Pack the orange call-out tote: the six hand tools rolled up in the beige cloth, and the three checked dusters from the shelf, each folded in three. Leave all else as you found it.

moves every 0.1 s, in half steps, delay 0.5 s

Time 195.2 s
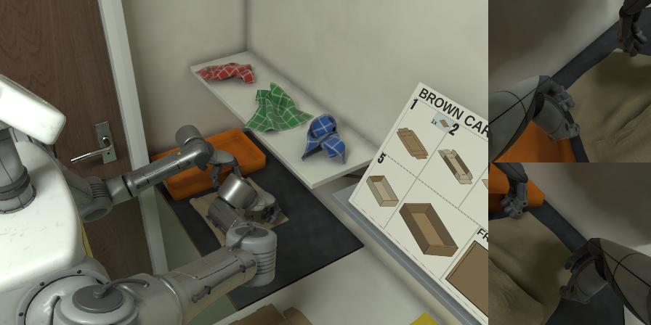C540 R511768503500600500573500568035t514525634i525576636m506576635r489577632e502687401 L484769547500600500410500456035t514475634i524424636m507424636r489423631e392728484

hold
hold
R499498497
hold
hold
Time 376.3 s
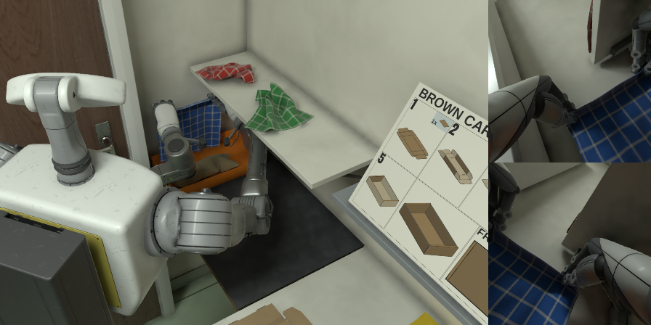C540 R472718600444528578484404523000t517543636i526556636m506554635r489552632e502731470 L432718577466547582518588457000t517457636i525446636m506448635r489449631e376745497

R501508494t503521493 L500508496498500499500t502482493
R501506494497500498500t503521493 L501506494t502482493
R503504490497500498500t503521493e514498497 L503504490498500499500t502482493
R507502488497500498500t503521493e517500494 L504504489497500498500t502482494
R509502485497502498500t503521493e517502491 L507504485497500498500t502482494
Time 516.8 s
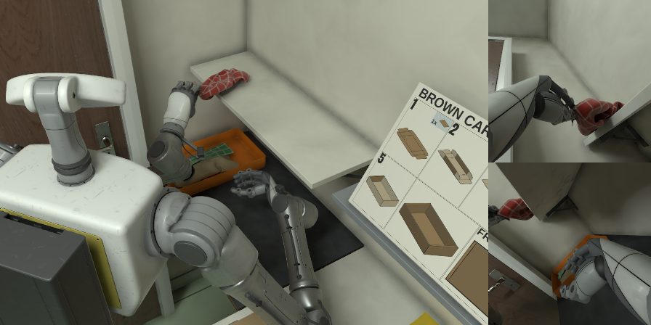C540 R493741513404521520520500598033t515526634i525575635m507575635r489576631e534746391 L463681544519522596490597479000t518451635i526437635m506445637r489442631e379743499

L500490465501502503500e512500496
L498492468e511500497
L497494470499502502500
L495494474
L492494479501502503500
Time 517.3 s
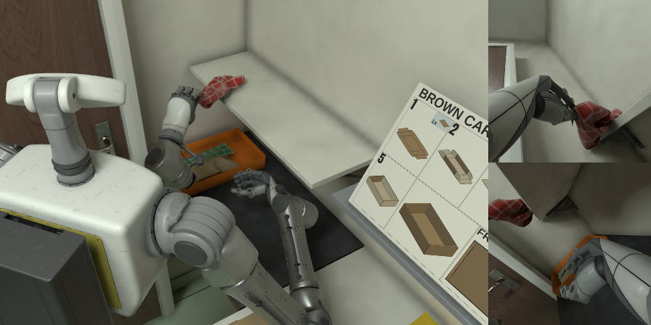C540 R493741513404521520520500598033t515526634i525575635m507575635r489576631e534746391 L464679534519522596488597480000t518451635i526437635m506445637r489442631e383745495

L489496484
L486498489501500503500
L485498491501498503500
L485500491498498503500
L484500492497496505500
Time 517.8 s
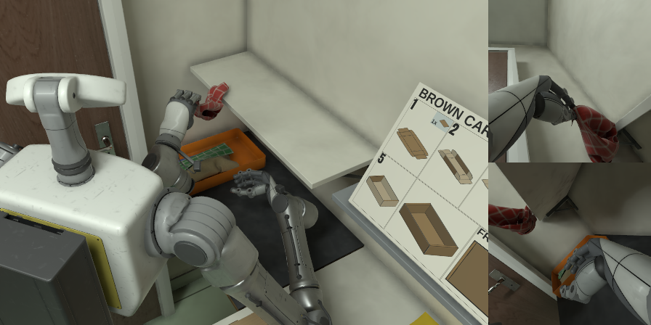C540 R493741513404521520520500598033t515526634i525575635m507575635r489576631e534746391 L464677526521522595485597480000t518451635i526437635m506445637r489442631e386746493

L485500493497496505500
L487500495497496505500
L489500496495496504500
L491502499495496504500
L492508502494496506500
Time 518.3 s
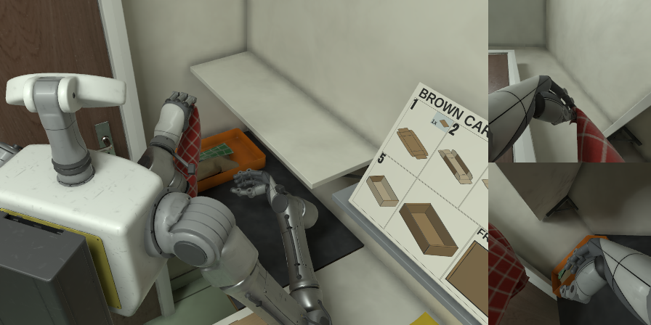C540 R493741513404521520520500598033t515526634i525575635m507575635r489576631e534746391 L460678524518524595482596479000t518451635i526437635m506445637r489442631e385747491

L493514503494494506500
L493516503493494503500e501502498
L492518505493496503500e497502498
L492520505492498505500
L492518505494498506500
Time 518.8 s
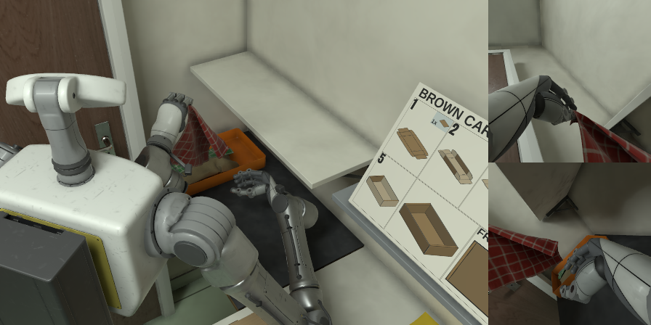C540 R493741513404521520520500598033t515526634i525575635m507575635r489576631e534746391 L458679523514529595478594474000t518451635i526437635m506445637r489442631e386748489

L495514504495496504500
L496510502
hold
hold
hold
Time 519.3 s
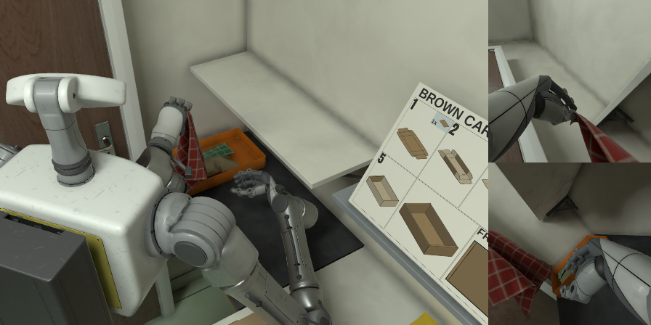C540 R493741513404521520520500598033t515526634i525575635m507575635r489576631e534746391 L457685525509535593475591468000t518451635i526437635m506445637r489442631e385749488

hold
Li499506498
hold
hold
hold
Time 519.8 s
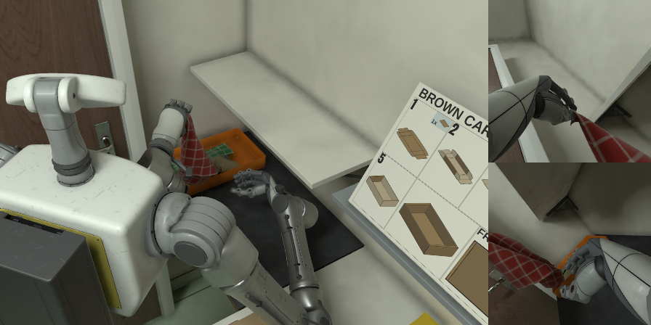C540 R493741513404521520520500598033t515526634i525575635m507575635r489576631e534746391 L457686525507536593475591467000t518451635i526437635m506445637r489442631e385749487

hold
hold
hold
hold
hold
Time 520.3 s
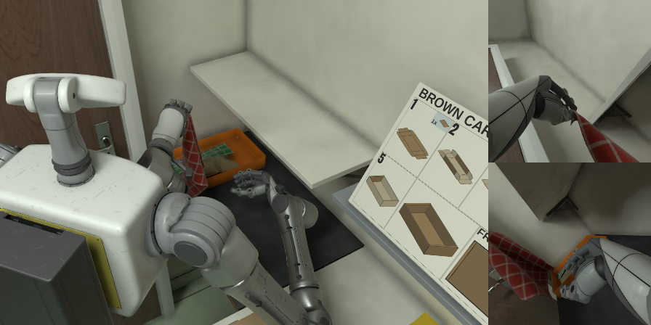C540 R493741513404521520520500598033t515526634i525575635m507575635r489576631e534746391 L457686525507536593475591467000t518451635i526437635m506445637r489442631e385749487

hold
hold
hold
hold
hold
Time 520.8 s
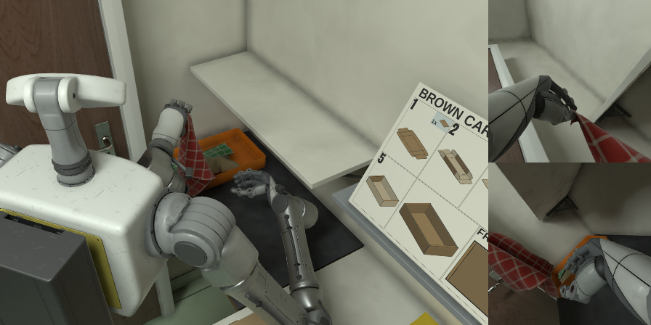C540 R493741513404521520520500598033t515526634i525575635m507575635r489576631e534746391 L457686525508536593475591467000t518451635i526437635m506445637r489442631e385749487

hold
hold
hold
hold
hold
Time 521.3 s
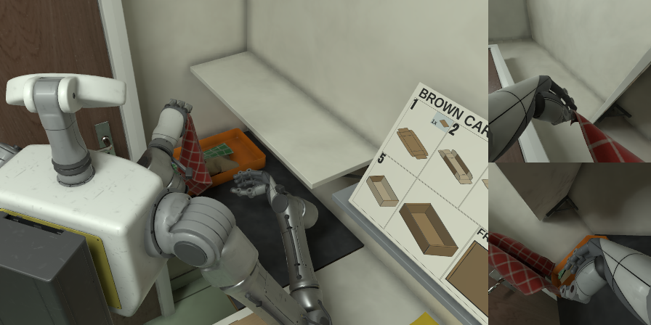C540 R493741513404521520520500598033t515526634i525575635m507575635r489576631e534746391 L457686525507536593475591467000t518451635i526437635m506445637r489442631e385749487

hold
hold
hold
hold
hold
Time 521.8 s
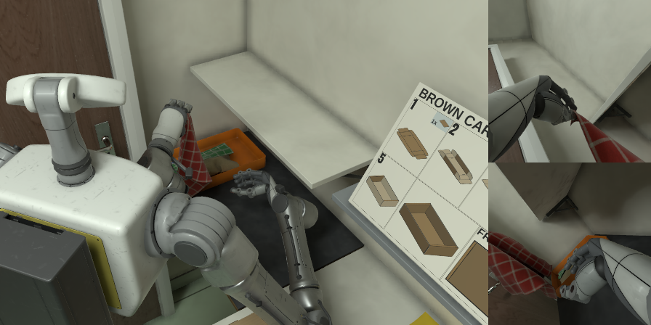C540 R493741513404521520520500598033t515526634i525575635m507575635r489576631e534746391 L457686525507536593475591467000t518451635i526437635m506445637r489442631e385749487

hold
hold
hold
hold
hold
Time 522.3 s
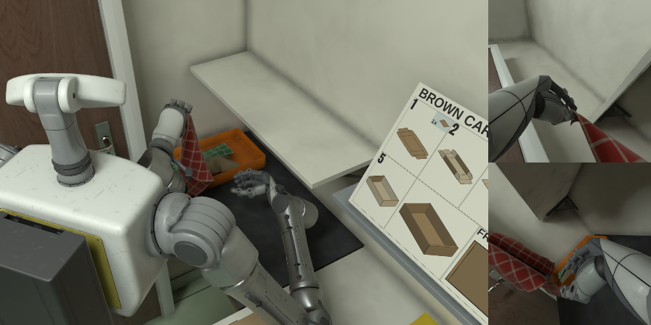C540 R493741513404521520520500598033t515526634i525575635m507575635r489576631e534746391 L457686525507536593475591467000t518451635i526437635m506445637r489442631e385749487

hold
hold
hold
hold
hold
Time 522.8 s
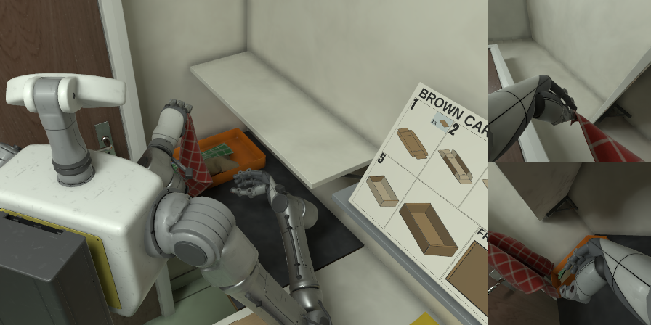C540 R493741513404521520520500598033t515526634i525575635m507575635r489576631e534746391 L457686525507536593475591467000t518451635i526437635m506445637r489442631e385749487

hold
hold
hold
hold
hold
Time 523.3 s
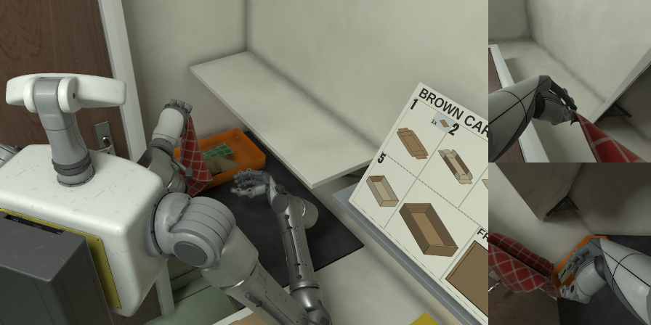C540 R493741513404521520520500598033t515526634i525575635m507575635r489576631e534746391 L457686525507536593475591467000t518451635i526437635m506445637r489442631e385749487

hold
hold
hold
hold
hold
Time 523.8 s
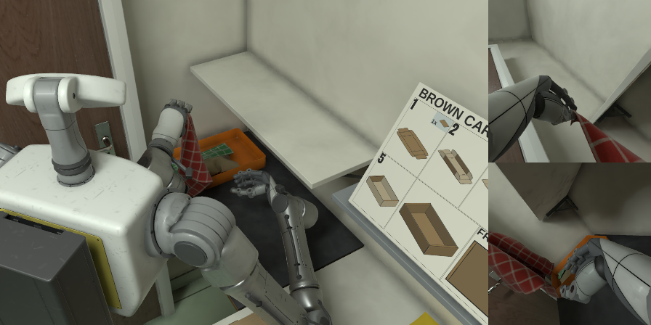C540 R493741513404521520520500598033t515526634i525575635m507575635r489576631e534746391 L457686525507536593475591467000t518451635i526437635m506445637r489442631e385749487

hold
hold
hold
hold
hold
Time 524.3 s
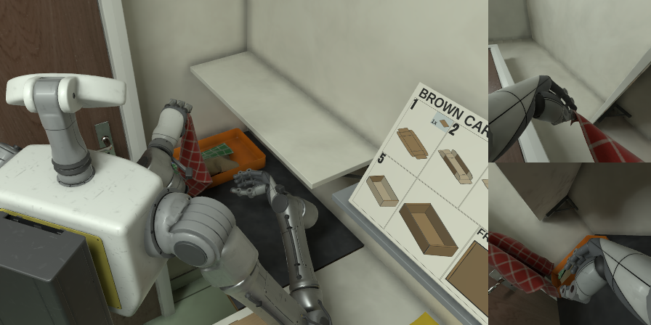C540 R493741513404521520520500598033t515526634i525575635m507575635r489576631e534746391 L457686525507536593475591467000t518451635i526437635m506445637r489442631e385749487

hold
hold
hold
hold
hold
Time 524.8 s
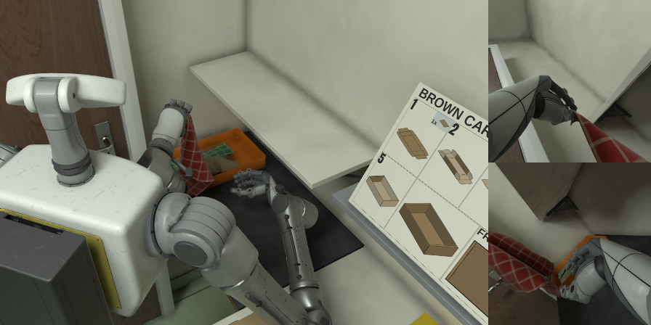C540 R493741513404521520520500598033t515526634i525575635m507575635r489576631e534746391 L457686525507536593475591467000t518451635i526437635m506445637r489442631e385749487

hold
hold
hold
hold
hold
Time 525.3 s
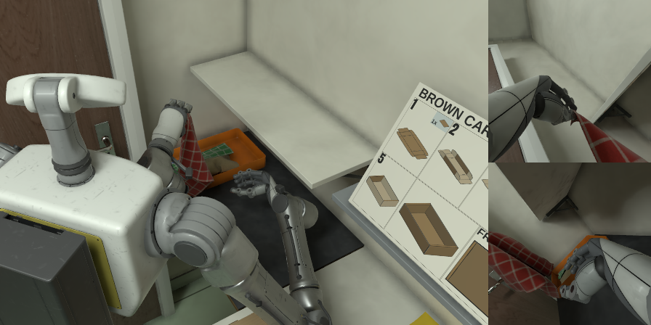C540 R493741513404521520520500598033t515526634i525575635m507575635r489576631e534746391 L457686525507536593475591467000t518451635i526437635m506445637r489442631e385749487

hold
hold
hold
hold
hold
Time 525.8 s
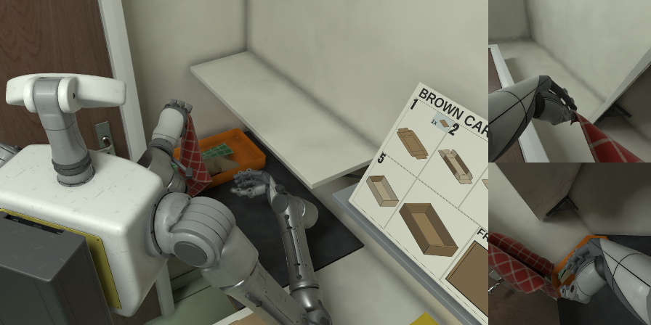C540 R493741513404521520520500598033t515526634i525575635m507575635r489576631e534746391 L457686525507536593475591467000t518451635i526437635m506445637r489442631e385749487

R498498499500496500500t500497500i500503500m500503500r500502500 L500500493500504500500
R498496499499494502500 L501500487501508498500
R498494499499492502500r500502500 L500498484503510499500
R499494502499490502500 L501498482503510499500
R499494502501490503500 L503498479504510498500
R500494500501488503500 L504500477504512498500
R500494500501486503500 L503500476504514498500
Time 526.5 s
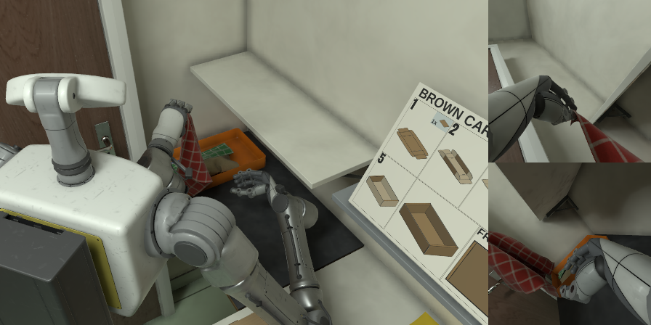C540 R493741513404520518519500598036t514525634i525577635m507577635r489577632e535745392 L457686525509536593474591467000t518451635i526437635m506445637r489442631e384750487

R500492500501486503500 L504498474504516498500
R500492500498486503500 L504498474504516498500e479498511
R501492503498486503500 L507498474504516498500
R501494503500484504500 L507498474505516499500
R499492502501484503500 L505500473505516499500
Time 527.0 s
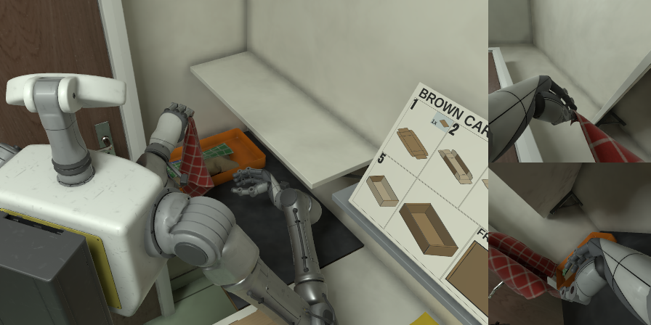C540 R493740513402518509509500600039t514523634i525578635m507578635r489579632e537744397 L459686519519533592472592473000t518451635i526437635m506445637r489442631e381751486

R500492500501486503500 L504500474504516498500
R500492500501486503500 L505498473504516498500
R500494500500486504500 L505498473504516498500
R499492502500486504500 L505498475505516496500
R499492502499486502500 L504498477504516498500
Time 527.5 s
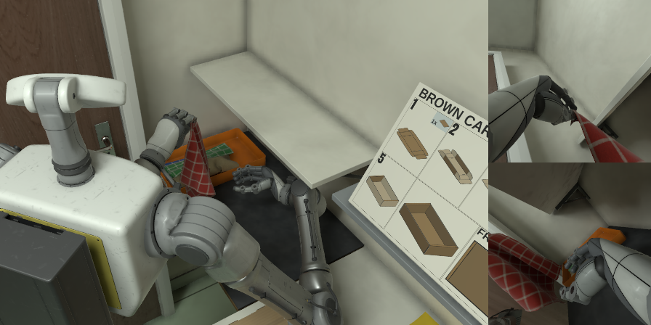C540 R494738513401514497497501600039t514523634i525578635m507578635r489579632e539743402 L461686513532530590471593480000t518451635i526437635m506445637r489442631e377751488

R499492502499486502500 L504500477504514498500e480492514
R499494502501488503500 L504498477505512499500
R497494501501488503500 L505498480504512498500
R498494499501490503500 L503498483503512499500
R498494499499492502500 L502498485503510499500
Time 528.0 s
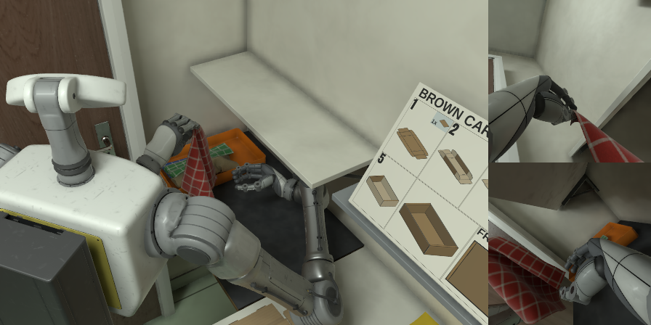C540 R494737513402510484484501599039t514523634i525578635m507578635r489579632e540741409 L464686506545525586470595488000t518451635i526437635m506445637r489442631e372751488

R498496499499492502500 L501498487503508499500
R498496499 L500498488501506498500
L499500495501504498500
hold
L497498498
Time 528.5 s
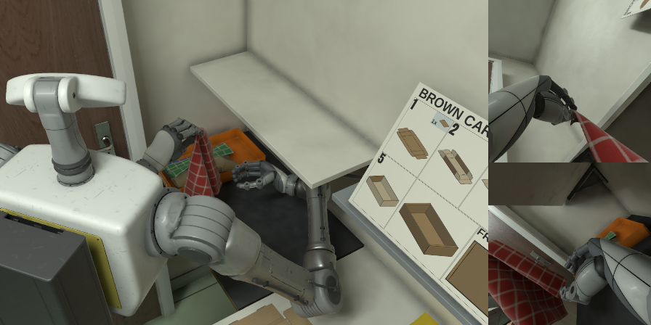C540 R494735513404508473473500596039t514523634i525578635m507578635r489579632e540740415 L466686501555522581470595494000t518451635i526437635m506445637r489442631e368749491

R498498499500498500500
hold
hold
hold
hold
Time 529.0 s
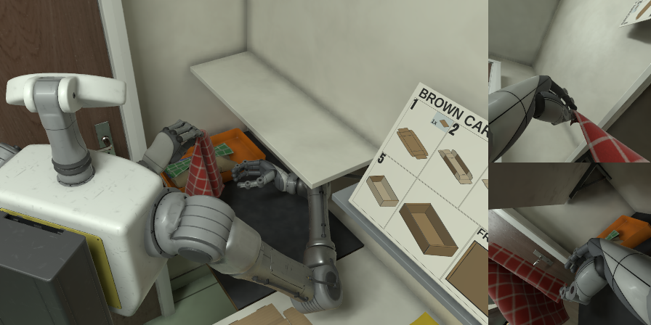C540 R495735513405507469469500595039t514523634i525578635m507578635r489579632e541739418 L467686499559520578471596497000t518451635i526437635m506445637r489442631e366749491

R496500500
hold
hold
hold
hold
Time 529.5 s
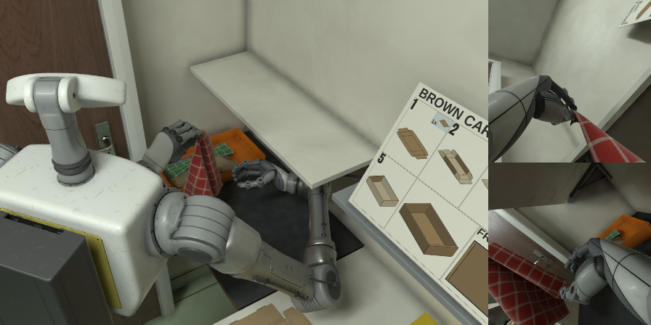C540 R495735513405506468468500595039t514523634i525578635m507578635r489579632e541739418 L467685498559520578471596497000t518451635i526437635m506445637r489442631e366749491

hold
hold
R497498501
hold
hold
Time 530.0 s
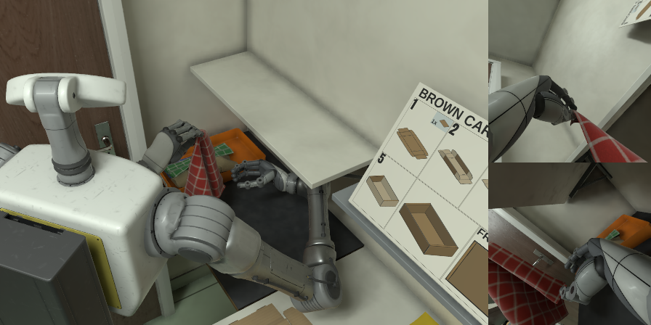C540 R494735513405507468468500595039t514523634i525578635m507578635r489579632e540739418 L467685498559520578471596497000t518451635i526437635m506445637r489442631e366749491

hold
hold
hold
hold
hold
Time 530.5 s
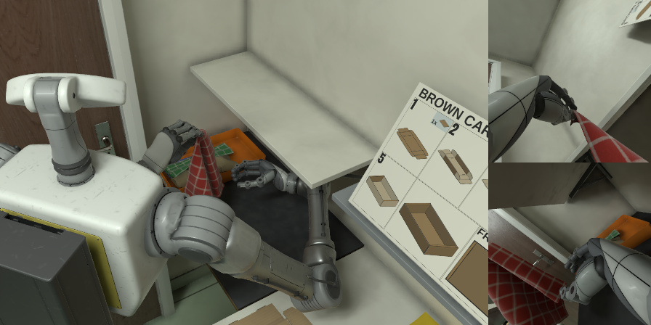C540 R494735513405507468468500595039t514523634i525578635m507578635r489579632e540739418 L467685498559520578471596497000t518451635i526437635m506445637r489442631e366749491

hold
hold
hold
hold
hold
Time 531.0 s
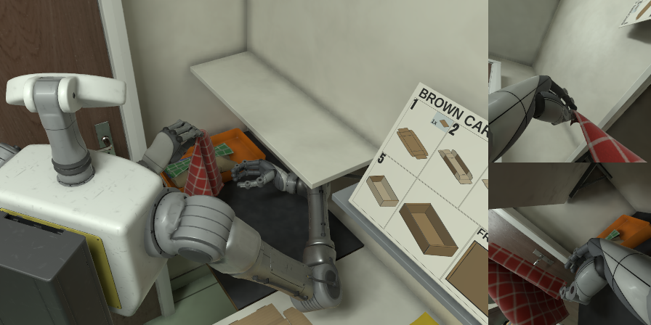C540 R494735513405507468468500595039t514523634i525578635m507578635r489579632e540739418 L467685498559520578471596497000t518451635i526437635m506445637r489442631e366749491

hold
hold
R489496496500494500500t500499500i500501500m500501500r500501500
R480494495500488500500t500498500i500502500m500502500r500502500
R474494496500482500500
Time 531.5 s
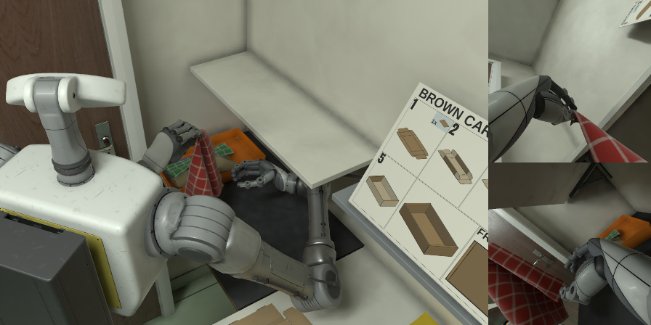C540 R494735513405507468468500595039t514523634i525578635m507578635r489579632e540739418 L467685498559520578471596497000t518451635i526437635m506445637r489442631e366749491

R473494495500478500500
R471494494499480502500
R473496491499482502500
R477498491500484500500
R480498490500486500500
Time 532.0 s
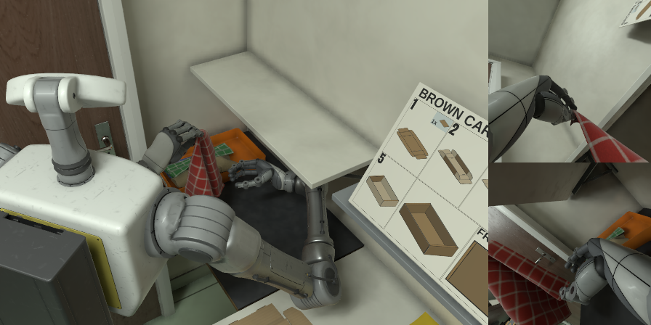C540 R492734513407506463463500593041t514522634i525579635m507580635r489580632e540739420 L467685498559520578471596497000t518451635i526437635m506445637r489442631e366749491

R480498490499488502500
R480498490499488502500
R480498490500490500500
R484498492500492500500
R486498492500492500500
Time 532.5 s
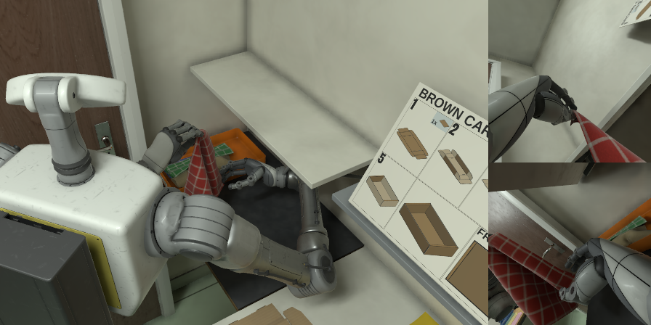C540 R486734510415505447447500585042t514522634i525580635m507580635r489581632e539738428 L467685498559520578471596497000t518451635i526437635m506445637r489442631e366749491

R490498494500494500500
R493498496
hold
hold
hold
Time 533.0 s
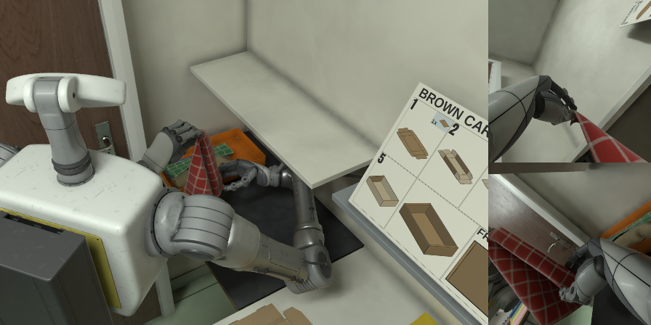C540 R482734508421504439439500579042t514522634i525580635m507580635r489581632e537738431 L467685498559520578471596497000t518451635i526437635m506445637r489442631e366749491

hold
hold
hold
hold
hold
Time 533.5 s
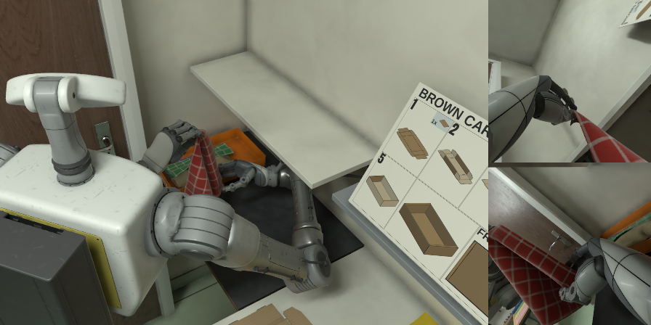C540 R481734507422504438438500579042t514522634i525580635m507580635r489581632e537738431 L467685498559520578471596497000t518451635i526437635m506445637r489442631e366749491

Rt500502500i500497500m500498500r500497500
Rt501505500i500495500m500495500r500494500
Ri500495500
Rt501504500i500495500m500495500r500494500
Rt500503500i500495500m500495500r500494500
Rt500503500i500495500m500495500r500494500
Rt500503500i500495500m500495500r500494500
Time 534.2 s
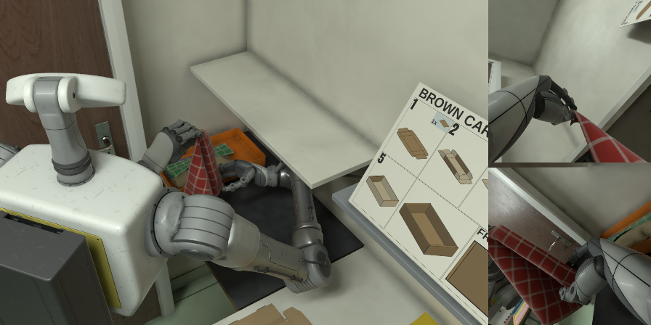C540 R481734507422504438438500579040t514522634i525578635m507579635r489579632e537738431 L467685498559520578471596497000t518451635i526437635m506445637r489442631e366749491

Rt500503500i500495500m500495500r500494500
Rt501503500i500495500m500495500r500494500
Rt501504500i500494500m500495500r500494500
Ri500494500m500495500r500494500
Rt501504500i500494500m500495500r500494500
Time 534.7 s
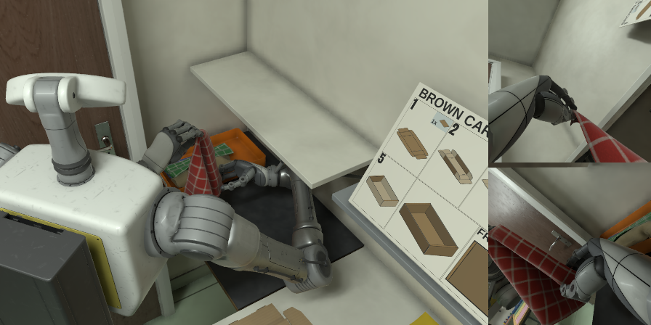C540 R481734507422504438438500579026t515528634i525570636m507571635r489569632e537738431 L467685498559520578471596497000t518451635i526437635m506445637r489442631e366749491

Rt501504500i500494500m500495500r500495500
Ri500494500m500495500
Rt501504501i500495500m500495500r500498499
Rt501504501i499494499m500495500r500495499
Rt501505500m500495500
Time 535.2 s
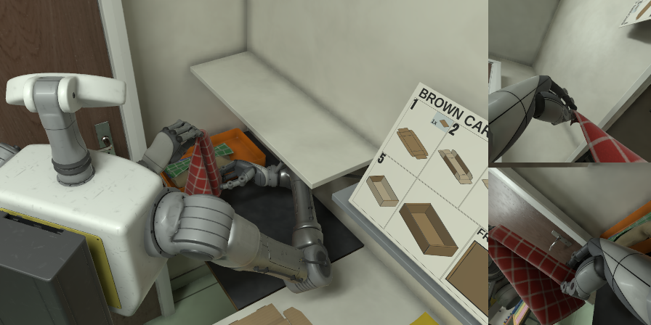C540 R481734507422504438438500579012t516534634i525561636m507562635r489559632e537738431 L467685498559520578471596497000t518451635i526437635m506445637r489442631e366749491

Rt501506500m500495500r500497500
Rt501508499i500497499
Rt501505499i500498500m500498499
Rt501511497i498493498m499495498
Rt502516494i497490496m499493496
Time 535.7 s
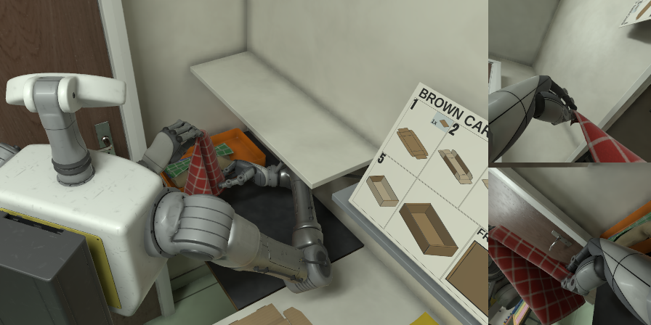C540 R481734507422504438438500579000t516538635i525554636m507556636r489553631e537738431 L467685498559520578471596497000t518451635i526437635m506445637r489442631e366749491

Rt502519493i497489495m499492496
Rt502519494i497489496
Rt502519494
Rt502518494
Rt502518494
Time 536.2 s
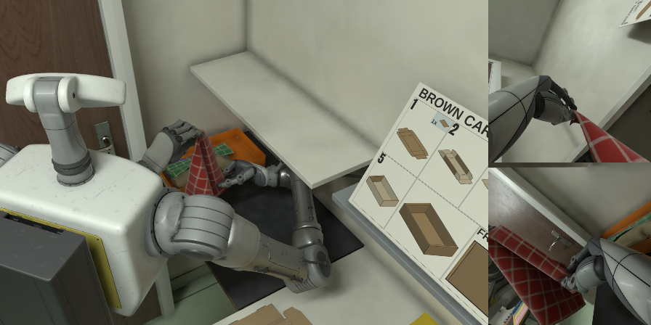C540 R481734507422504438438500579000t517540635i525554636m506553636r489551631e537738431 L467685498559520578471596497000t518451635i526437635m506445637r489442631e366749491

Rt502518494
Rt502518494
Rt502518494
Rt502518494
Rt502518494
Rt502518494
Rt502518494
Rt502518494
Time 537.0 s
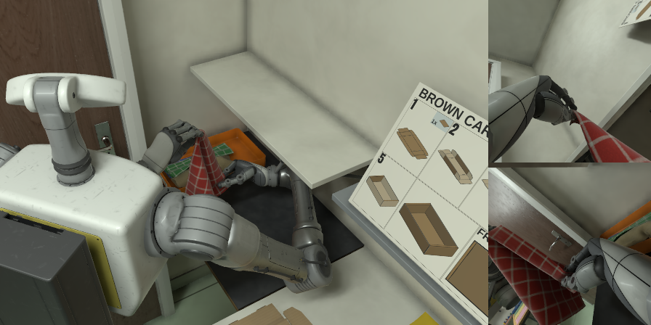C540 R481734507422504438438500579000t517540635i526554636m506553636r489551631e537738431 L467685498559520578471596497000t518451635i526437635m506445637r489442631e366749491

Rt502518494
Rt502518494
Rt502518494
Rt502518494
Rt502518494
Rt502518494
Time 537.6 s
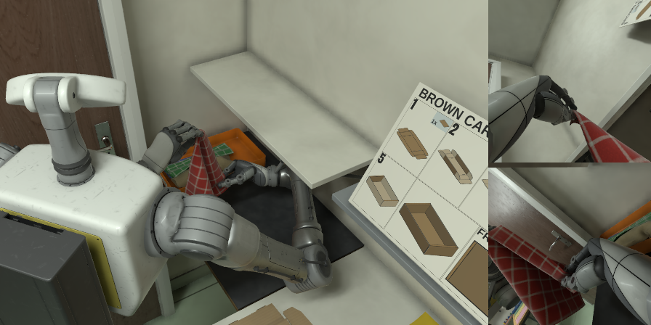C540 R481734507422504438438500579000t517540635i526554636m506553636r489551631e537738431 L467685498559520578471596497000t518451635i526437635m506445637r489442631e366749491

Rt502518494
Rt502518494
Rt502518494
Rt502518494
Rt502518494
Rt502518494
Rt502518494
Rt502518494
Rt502518494
Rt502518494
R495496501505506499500t502518494 L493502503500496500500
R490492505511514497500t502518494 L489504507500494500500
R487488506514518497500t502518494 L485506510500492500500
R485488505515522498500t502518494 L481506512500490500500
R483488506518526497500t502518494 L481508516501490503500
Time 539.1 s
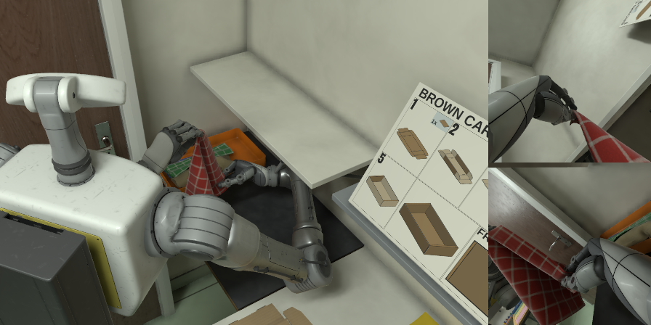C540 R481734507422504438438500579000t517540635i526554636m506553636r489551631e537738431 L467685498559520578471596497000t518451635i526437635m506445637r489442631e366749491

R483488506518528497500t502518494 L481508516501488503500e486498503
R481486508519528495500t502518494 L478510517500488500500e488500500
R480486509521528496500t502518494 L478510517500488500500e487504495
R480484509521530496500t502518494 L478510517499486502500e488504493
R480484509522530495500t502518494 L478510517499486502500e488502493
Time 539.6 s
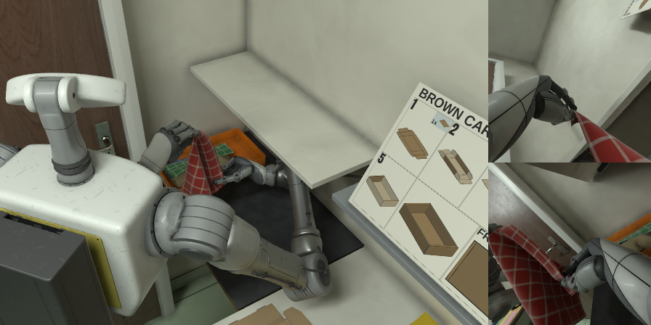C540 R478732510412513454453491588000t517540635i526554636m506553636r489551631e536741425 L463688502553521582470595495000t518451635i526437635m506445637r489442631e364750490

R479486508522530495500t502518494 L478508517501488503500
R479486508522528495500t502518494 L478508517499488502500
R480484509523526493500t502518494 L479508515500488500500
R483484509523524493500t502518494 L483506513500488500500
R485484510521522492500t502518494 L484504511500490500500
